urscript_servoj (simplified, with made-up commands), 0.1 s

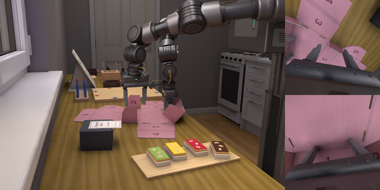R joints 79 1 -117 82 -61 -7 -7, 476 -38 815, 0 0 -100, -2 -100 0, 100. L joints 85 -8 -122 35 -67 23 61, 648 77 902, 0 0 -100, 98 20 0, 70. Torso joints 815. Camera 741 1196 1206, -11 -97 -23, -99 11 0
right: servoj([1.3811, 0.0166, -2.0484, 1.4330, -1.0701, -0.1291, -0.1189])
right: rq_move(22)
left: servoj([1.4915, -0.1476, -2.1310, 0.6104, -1.1691, 0.3929, 1.0640])
left: rq_move(92)
set_torso([0.815])

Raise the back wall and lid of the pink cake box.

right: servoj([1.3699, 0.0197, -2.0616, 1.4907, -1.0625, -0.1604, -0.1374])
left: servoj([1.4894, -0.1545, -2.1400, 0.5954, -1.1680, 0.4039, 1.0592])
